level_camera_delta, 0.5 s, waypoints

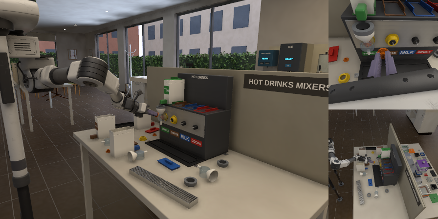R -56 293 1212, 77 41 49, 61 -25 -75, 11. Base. Camera 1246, 0 21 98, 100 0 0

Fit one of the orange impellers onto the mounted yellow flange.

R559539491549497479489 B500500500
